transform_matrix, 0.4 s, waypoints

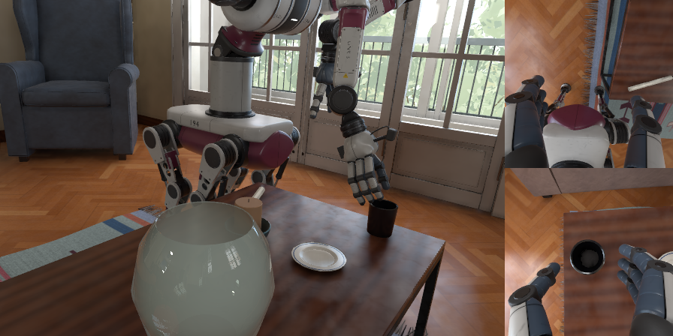R 720 -227 110, 50 2 -86, 3 -100 -1, 90, tips 0 -55 145, 23 53 147, 0 53 147, -23 53 147. L 460 -35 248, 0 0 -100, 0 -100 0, 126, tips 0 76 145, 23 -74 147, 0 -74 147, -23 -74 147. Camera 1003 -1091 424, -59 75 -31, 78 63 5
right matrix: 0.864 0.029 0.503 0.720 0.022 -1.000 0.019 -0.227 0.503 -0.006 -0.864 0.110; gripper: 0.090; thumb: 0.000 -0.055 0.145; index: 0.023 0.053 0.147; middle: 0.000 0.053 0.147; ring: -0.023 0.053 0.147
left matrix: 1.000 0.001 0.002 0.460 0.001 -1.000 0.000 -0.035 0.002 0.000 -1.000 0.248; gripper: 0.126; thumb: 0.000 0.076 0.145; index: 0.023 -0.074 0.147; middle: 0.000 -0.074 0.147; ring: -0.023 -0.074 0.147

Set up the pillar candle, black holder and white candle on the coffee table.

right matrix: 0.864 0.030 0.503 0.730 0.023 -1.000 0.020 -0.221 0.504 -0.005 -0.864 0.074; gripper: 0.085; thumb: 0.000 -0.050 0.145; index: 0.023 0.051 0.147; middle: 0.000 0.052 0.147; ring: -0.023 0.052 0.147
